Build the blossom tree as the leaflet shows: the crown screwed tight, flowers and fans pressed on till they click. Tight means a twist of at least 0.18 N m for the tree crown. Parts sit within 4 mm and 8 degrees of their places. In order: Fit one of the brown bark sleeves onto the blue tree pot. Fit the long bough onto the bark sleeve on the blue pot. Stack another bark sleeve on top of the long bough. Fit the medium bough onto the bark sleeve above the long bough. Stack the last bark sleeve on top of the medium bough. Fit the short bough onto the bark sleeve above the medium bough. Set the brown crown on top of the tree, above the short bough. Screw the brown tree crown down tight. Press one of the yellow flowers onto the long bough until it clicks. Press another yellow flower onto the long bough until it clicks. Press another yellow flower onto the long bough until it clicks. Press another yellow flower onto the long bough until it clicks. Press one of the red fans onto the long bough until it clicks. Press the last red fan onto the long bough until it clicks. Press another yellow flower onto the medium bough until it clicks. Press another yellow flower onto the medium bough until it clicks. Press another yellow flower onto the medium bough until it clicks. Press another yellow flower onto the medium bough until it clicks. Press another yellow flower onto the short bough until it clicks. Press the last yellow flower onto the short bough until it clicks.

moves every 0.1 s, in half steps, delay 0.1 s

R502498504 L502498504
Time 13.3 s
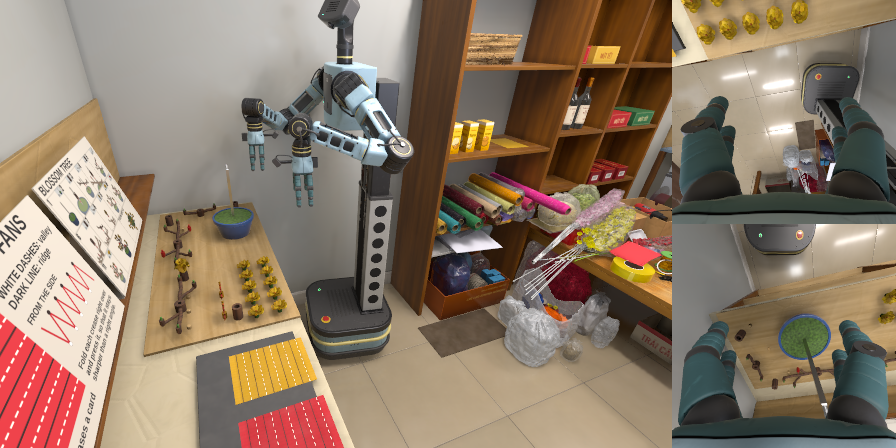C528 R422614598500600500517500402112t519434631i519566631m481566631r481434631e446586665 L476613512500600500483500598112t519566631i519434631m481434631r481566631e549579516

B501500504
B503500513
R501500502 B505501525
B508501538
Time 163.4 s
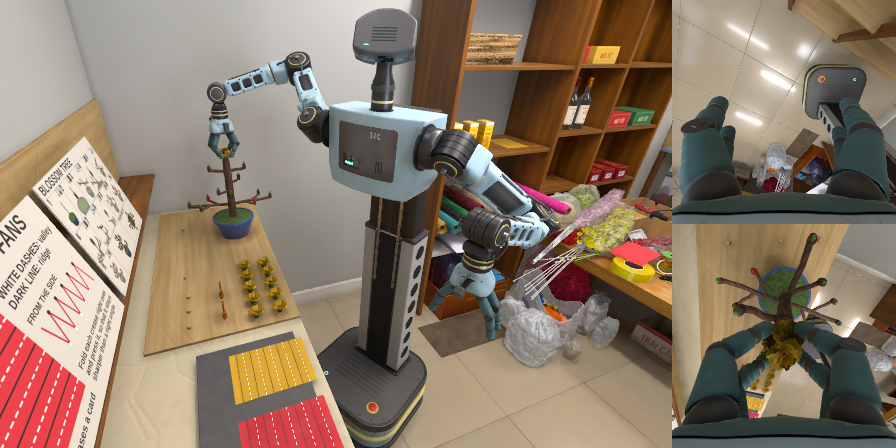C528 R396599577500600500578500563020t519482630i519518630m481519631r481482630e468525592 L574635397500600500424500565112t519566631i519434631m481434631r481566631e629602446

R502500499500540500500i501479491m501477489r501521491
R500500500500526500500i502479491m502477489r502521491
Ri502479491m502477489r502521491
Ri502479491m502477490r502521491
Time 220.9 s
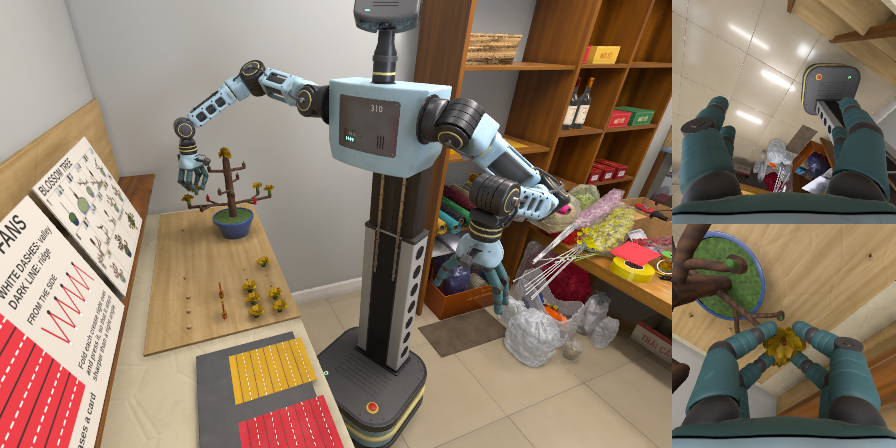C528 R371626555501600499459500409014t519486629i519516630m481514629r481484631e432533578 L574617397500600500424500565112t519566631i519434631m481434631r481566631e629584446

Ri501485494m501490497r501518493
Ri501485494m501490497r501518493
R502498499501500502500i501485493m501490496r501518492
Ri501485494m501490496r501518493
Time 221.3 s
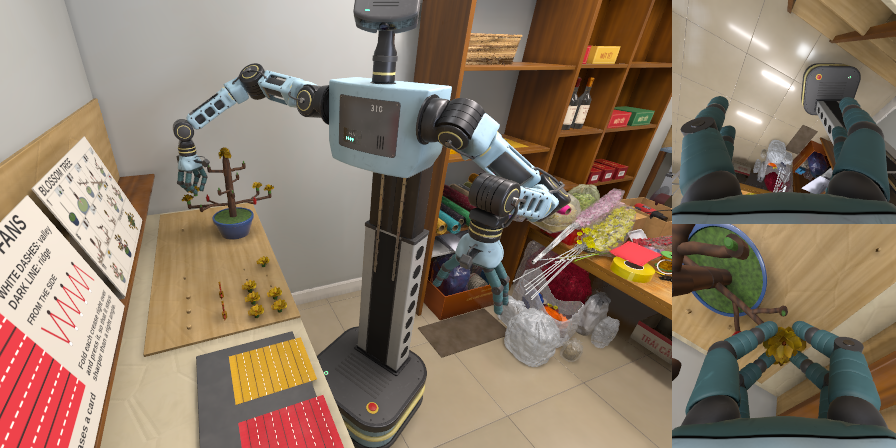C528 R369628556501600500460500409014t519486629i519516630m481514630r481484631e432534578 L574617397500600500424500565112t519566631i519434631m481434631r481566631e629584446

R502502499i501485494m501490496r501518493
R504506500i501485494m501490496r501518493
R506510499i501485494m501490496r501518492
R508512499t499504499i501485494m501490496r501518492
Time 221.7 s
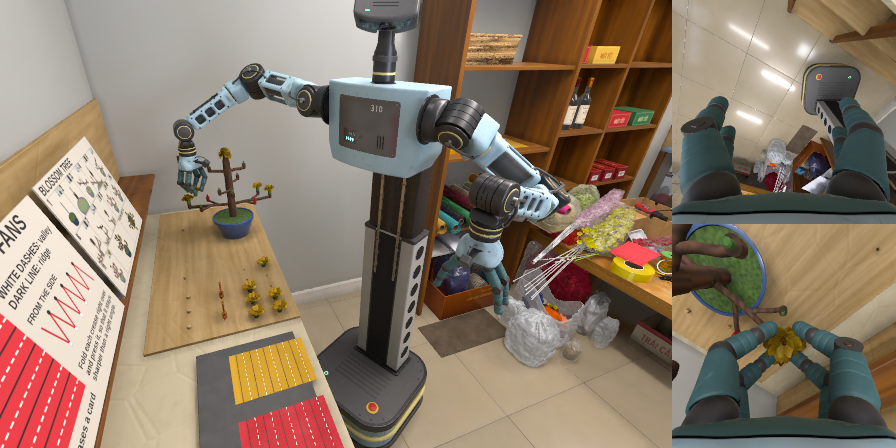C528 R369628556500600500460500409014t519486629i519516630m481514630r481484631e432534578 L574617397500600500424500565112t519566631i519434631m481434631r481566631e629584446

R508512499i501485494m501490496r501518492
R508512499i501485494m501490496r501518492
R506512499i501485494m501490496r501518492
R506512499i501485494m501491496r501518492
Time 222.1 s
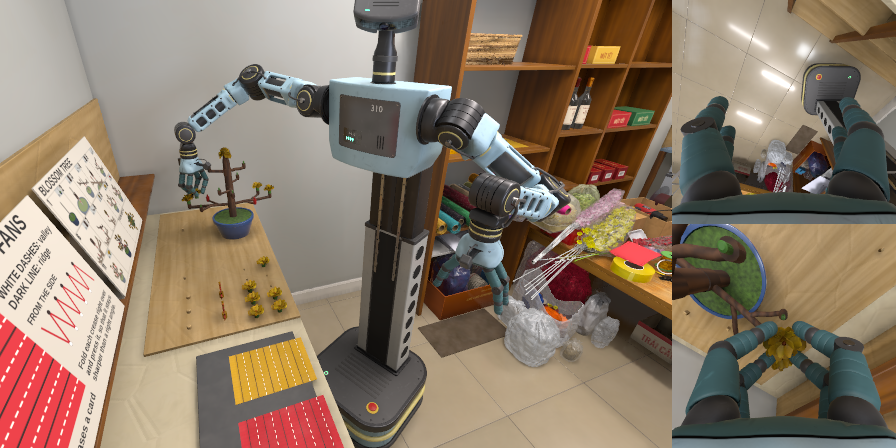C528 R370630556500600500460500409014t519486629i519516630m481513630r481484631e432535578 L574617397500600500424500565112t519566631i519434631m481434631r481566631e629584446

R506512499i501484494m501491496r501518492
R506510499i501484494m501491496r501518492
R505510498i501484493m501491496r501518492
R505510498i501484494m501491497r501518492
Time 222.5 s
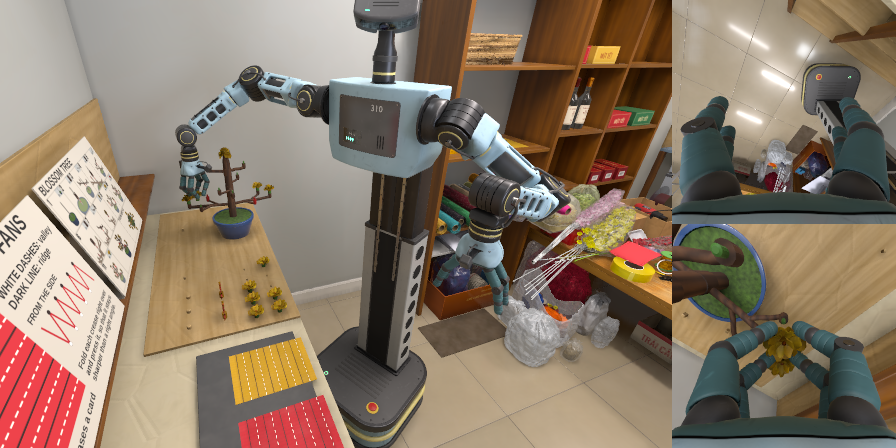C528 R371632556500600500459500409014t519486629i519516630m481513629r481484631e431536578 L574617397500600500424500565112t519566631i519434631m481434631r481566631e629584446

R507512497i501484494m501491497r501518492
R508510499i501485494m501491497r501518492
R508510499i501484494m501491496r501518492
R510510498i501484494m501491496r501518492
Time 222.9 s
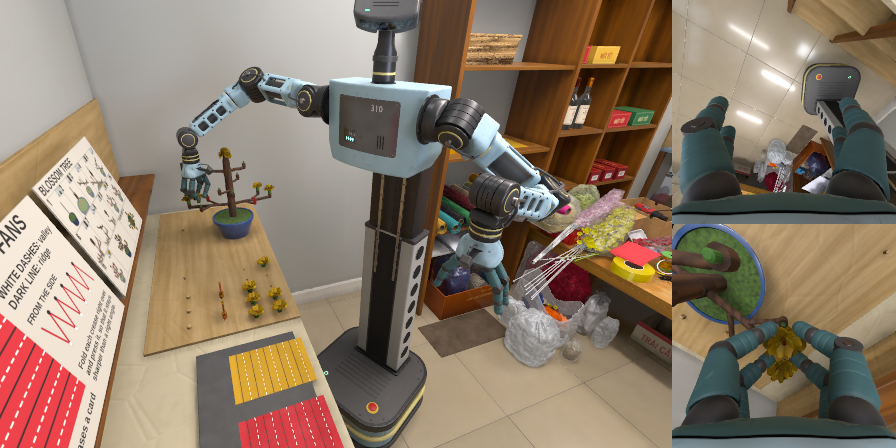C528 R372634555500600500460500409014t519486629i519516630m481514630r481484631e431537578 L574617397500600500424500565112t519566631i519434631m481434631r481566631e629584446

R508510499i501484494m501491496r501518492
R506510499i501484494m501491497r501518492
R503512501i501484494m501491497r501518492
R502512499i501484494m501491497r501518492
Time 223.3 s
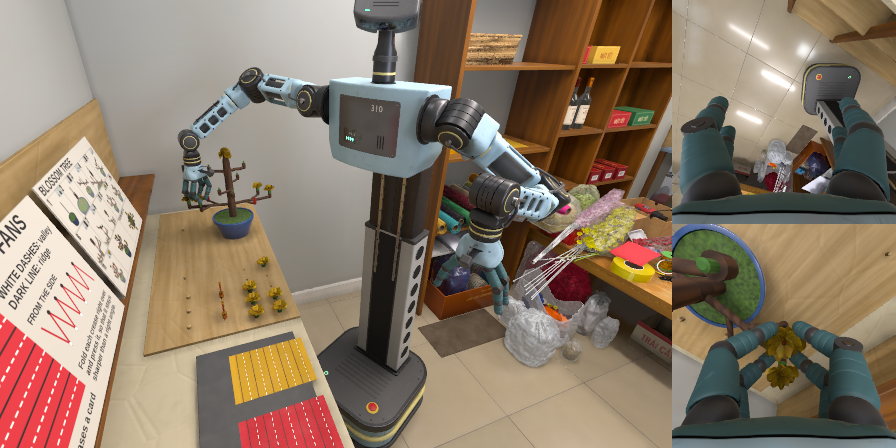C528 R373636555500600500460500409013t519486629i519516630m481513629r481484631e431538578 L574617397500600500424500565112t519566631i519434631m481434631r481566631e629584446

R502512499i501484493m501491496r501518492
R502510499i501484493m501490496r501518492
R503508501i501484493m501490496r501518492
Ri501484494m501490496r501518492
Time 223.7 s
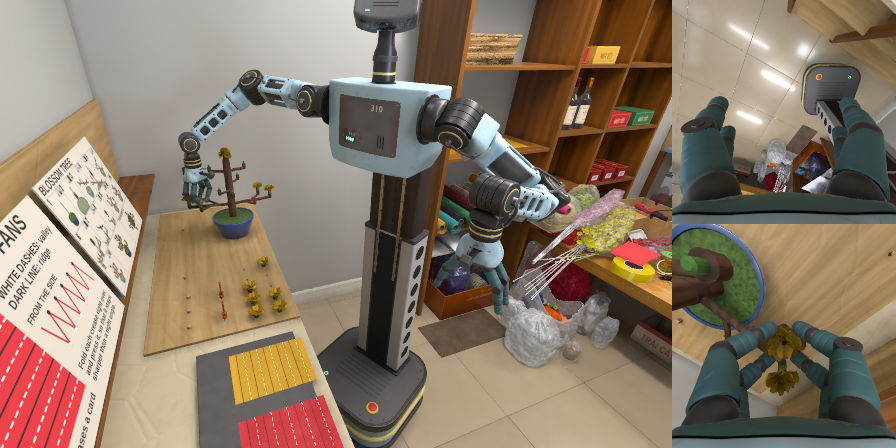C528 R373638555500600500460500409014t519486629i519516630m481514630r481484631e431539578 L574617397500600500424500565112t519566631i519434631m481434631r481566631e629584446

Ri501485493m502489495r501519491
R500500500i502485493m502489495r501519491
Ri502485493m502488495r502518491
Ri502485494m502488496r502518492
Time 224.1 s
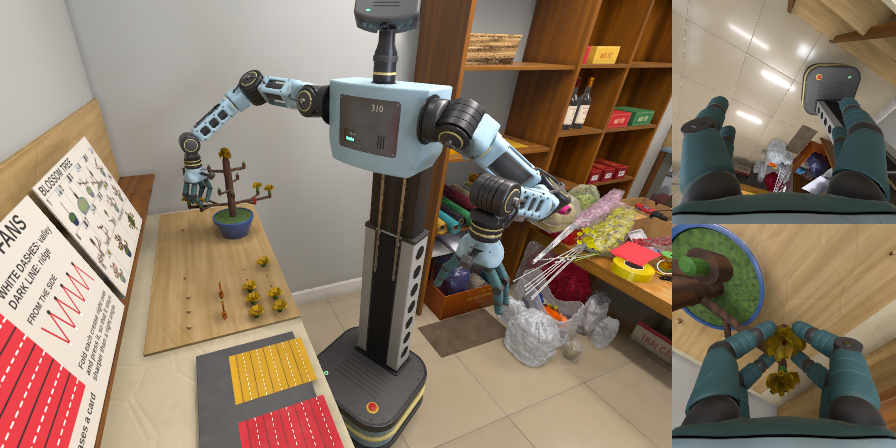C528 R373639555500600500459500409015t519485630i519516630m481516630r481484630e431540578 L574617397500600500424500565112t519566631i519434631m481434631r481566631e629584446

Ri502485494m502488496r502518492
Ri502485494m502488496r502518492
Ri502485494m502488496r502518492
Ri502485494m502489496r502517492
Rt499503499i501493497m501495498r501509497
Rt500499500i500501500m500501500r500499500
Rt500498500i500503500m500502500r500498500
Rt500496500i500504500m500504500r500496500
Rt499488500i500511500m500512500r500488500
Rt499486501i500513501m500514501r500487500
